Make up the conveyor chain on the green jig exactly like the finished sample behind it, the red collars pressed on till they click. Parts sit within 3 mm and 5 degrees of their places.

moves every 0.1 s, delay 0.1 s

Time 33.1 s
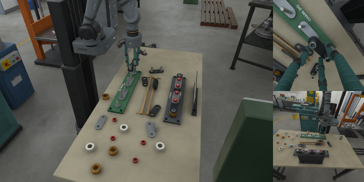C538 R495662515500600500403500525052e459542520

R501508501
R500508501e504505499
R500510500e505507498
R500513500
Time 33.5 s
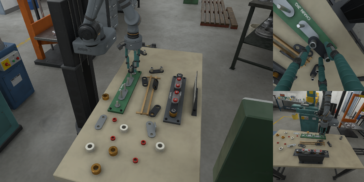C538 R495665515500600500403500525052e461543520

R500516500
R500517500
R499515500e508511498
R500513500e506509499
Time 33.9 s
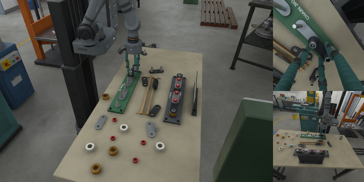C538 R495672515500600501403500525052e467547519

R500510500e505506499
R500507500
hold
R500500500
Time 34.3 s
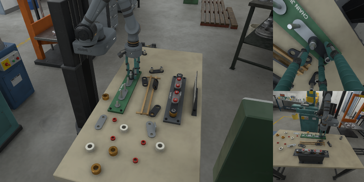C538 R495677515500600500403500525052e469550518

hold
hold
R500501500500500500516
hold
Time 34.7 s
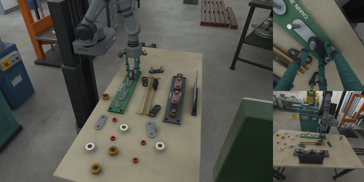C538 R495677515500600500403500526052e469550518

hold
hold
hold
hold
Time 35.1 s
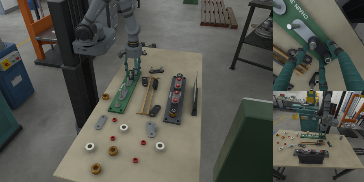C538 R495678515500600500403500526068e469551518

R500492501
R501478502
R502470511500498500500
R505472526500496500500
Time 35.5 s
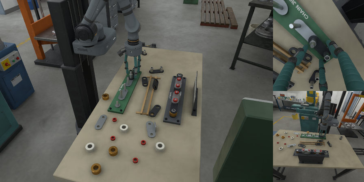C538 R495673516500600500403500525068e466548519

R508479543500491500500
R511488557500486500500
R512495564500481501500
R513499567501478501500
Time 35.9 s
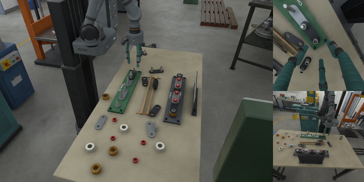C538 R499663536501600500400501509068e464543531

R513500567501477500500
R512501566501476500500
R512501566501476500500
R513501566501476501500
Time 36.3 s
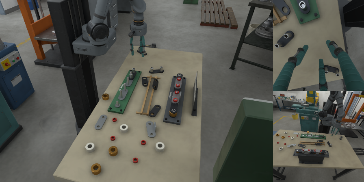C538 R505663565500600500404500473068e474545546

R512504565501478500500e519513539
R512509563501481500500
R509513552501484500500
R508517537501489500500
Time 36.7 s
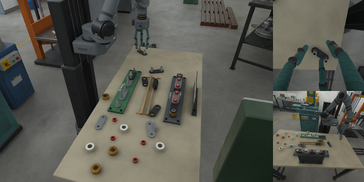C538 R510666593499600499417499445068e483551564

R505515521501495499500
R502507508502498499500
hold
hold
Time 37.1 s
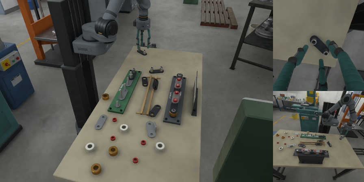C538 R511671601500600500421500438068e485554570

hold
R500512501500499500500
R500523503500498500500
R501526503500498500500
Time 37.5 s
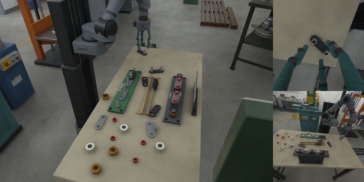C538 R511672601500600500422500438068e486555570

R501523502
R500513501
hold
hold
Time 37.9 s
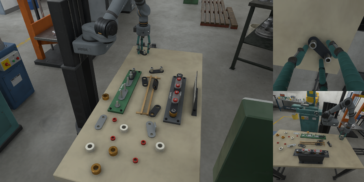C538 R512682602500600500423500436068e489561575

R500500499500500500476
hold
hold
hold
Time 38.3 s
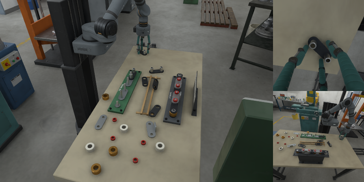C538 R512682602500600500423500436063e489561574

hold
hold
hold
hold
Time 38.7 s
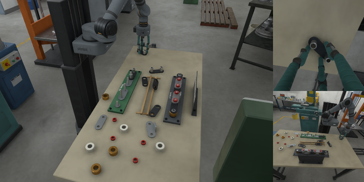C538 R512682602500600500423500436053e489561574

R500498500
R499487497
R498473491
R495464474500504500500
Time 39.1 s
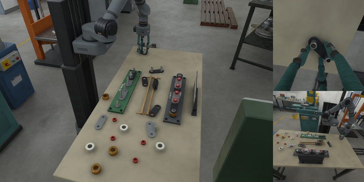C538 R511678601500600500423500436052e487557571

R491463457500509500500
R488471446500512500500
R486481439499513501500
R486490437499515501500
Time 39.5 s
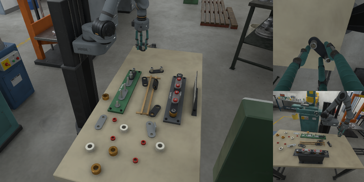C538 R508665585501600501416502445052e479548556

R487496436499516501500e477492462
R486498436499517501500e477495465
R485499435499518500500e476496467
R486499435499518500500
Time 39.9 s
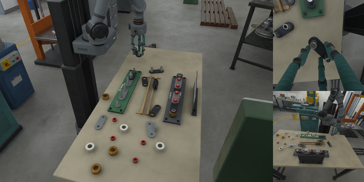C538 R502662557500600501406500467052e468543539

R487499435499518501500
R487499435499517501500
R487499436498517500500
R486498435498517500500
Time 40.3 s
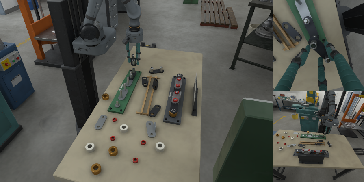C538 R496662528500600502400500493052e459542525

R487498435499516500500
R487499435499514500500
R488500438498512500500
R490501451498508500500
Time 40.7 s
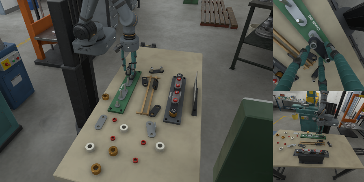C538 R489661497500600501402500519052e453544511

R494501466499505500500
R498501483
R501500495
hold
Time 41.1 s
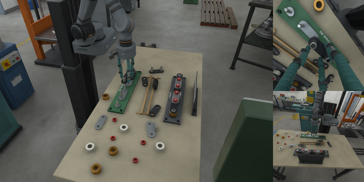C538 R487662485501600501403500526052e452545506

hold
R500503499499500500500
R500506498
R500508499
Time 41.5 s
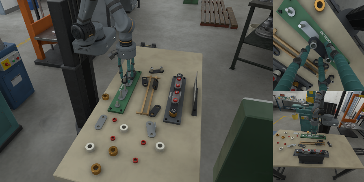C538 R487662484501600500403501526052e453545506

R500508499
R499510500
R500513500
R500516500e507510494
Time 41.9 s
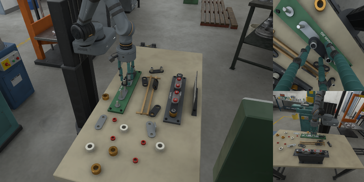C538 R487667484500600499403501526052e456547504

R500517500
R500515500500500500500
R500513500
R500510500
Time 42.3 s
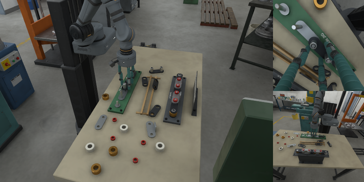C538 R487674484500600499403500526052e459551502

R500506500
R500503500
hold
hold
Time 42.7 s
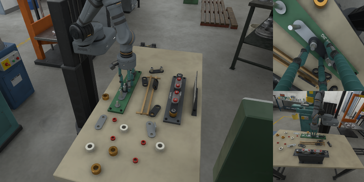C538 R487677484500600500403500526052e461553500

R501500500499500500516
hold
hold
hold
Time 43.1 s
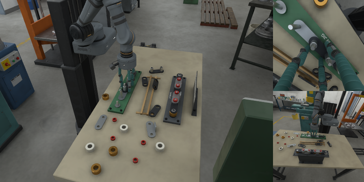C538 R487677484500600499403500526059e461553501

hold
hold
R499492500
R499477500
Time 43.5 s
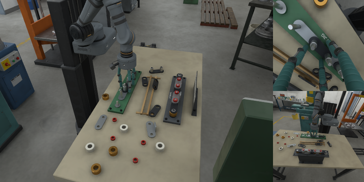C538 R487677484500600499403500526068e460552501

R503468504
R510466511500501500500
R521475521501508501500
R533488533501518501500
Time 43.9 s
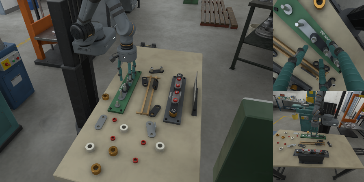C538 R488665486501600499404501527068e455546506

R542499542500528500500
R545502546500534500500
R545502547501538500500
R545503548501541500500
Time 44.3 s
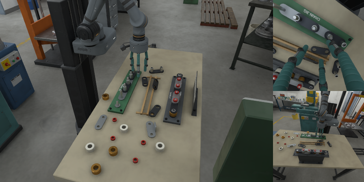C538 R505662503500600499420501561068e466546515

R545505546500539499500e535511522
R544509545500536499500e536515522
R537514539501529499500
R527518527501520499500
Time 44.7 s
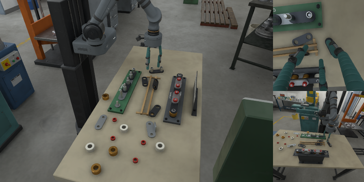C538 R525665524499600499468501595068e483550525

R515515515501511499500
R505506505
hold
R500500498500500499500
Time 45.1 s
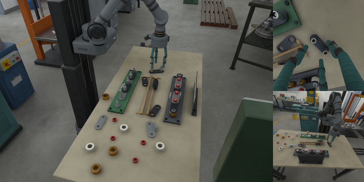C538 R533670532499600500487500599068e492555529

hold
hold
R500511500
R500523499
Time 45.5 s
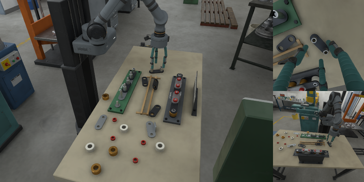C538 R533671532500600500487500599068e493556529

R500527499
R500524499
R500514500
hold
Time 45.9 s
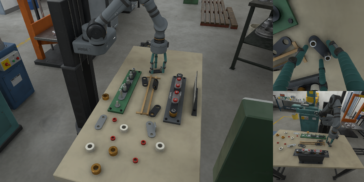C538 R533681531499600500487500599068e497561529

hold
hold
R500500500500500499476
hold
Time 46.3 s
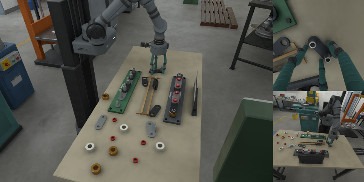C538 R533682531500600500487500599068e498561529

hold
hold
hold
hold
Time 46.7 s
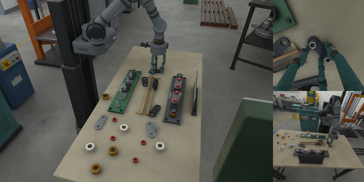C538 R533682531500600500487500599053e497561529

hold
hold
R500498499
R498487497
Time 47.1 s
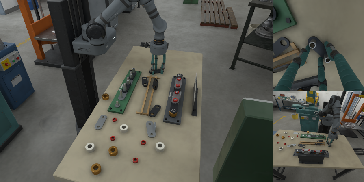C538 R533682531500600500487500599052e497561529

R494474493500502500500
R485465482501510501500
R476463469501520501500
R469470458500529500500
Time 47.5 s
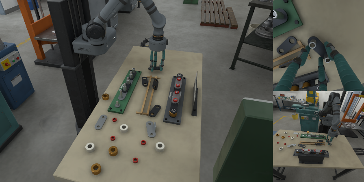C538 R529670526500600500497500600052e485552524

R464480453500534501500
R463489453500537501500
R464495454500538501500
R465498454499539501500
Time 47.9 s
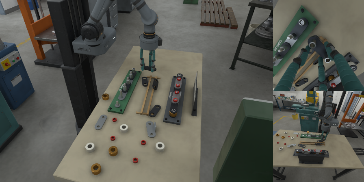C538 R513662505500600501548499588052e471547514

R466499455499539500500e474500480
R466499456499539500500e474500481
R465498455500539500500e476500480
R465498453500538500500e477501479
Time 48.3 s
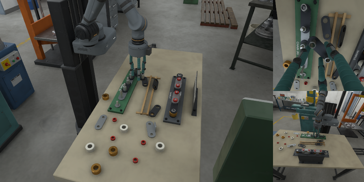C538 R498662485501600500589499545052e459547505

R464499451500537501500e479503478
R463498451499534501500e480504478
R464498453499531500500
R472500463499522500500
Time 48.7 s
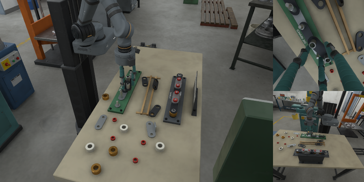C538 R484662466500600501600500497052e452548497

R482501475499512500500
R492501488499505501500
hold
hold
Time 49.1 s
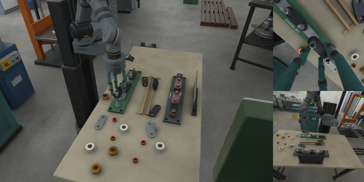C538 R474662455500600501596500473052e448550491

hold
hold
hold
R499503501
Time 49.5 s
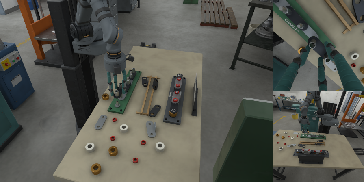C538 R475662455500600500597500474052e448550491

R499506501
R499508500
R499509500
R500511500
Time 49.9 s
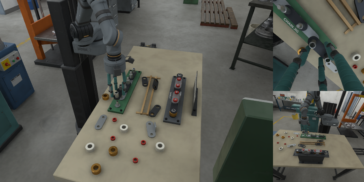C538 R474666455500600500597500474052e449551489

R500513500
R500515500
R500516500
R500515500
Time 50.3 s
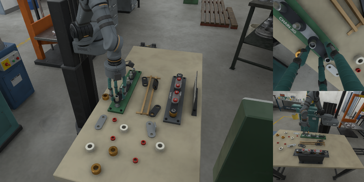C538 R474672455500600500597500474052e451553487

R500513500
R500510500
R500507500
hold
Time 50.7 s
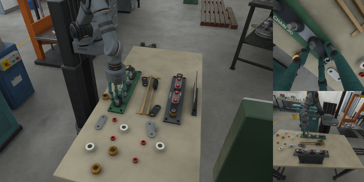C538 R474678455500600500597500474052e453557484

hold
R500501500500500500510
hold
hold
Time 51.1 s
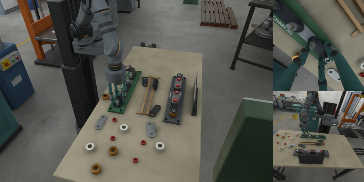C538 R474678455500600500597500474057e453557484

hold
R500497500
R499486500
R499474501
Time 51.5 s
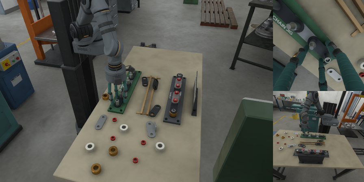C538 R474677455500600500597500474062e453557484

R495468504500497500500
R489468507500493500500
R480478512500485500500
R474491516501477501500
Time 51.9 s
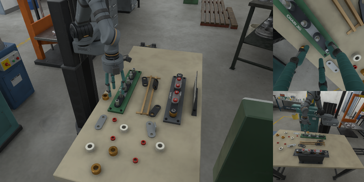C538 R469663458500600499599499486062e444548493

R472507517501472501500
R474520516501471500500
R479524513501475500500
R484521510500482500500e494508495
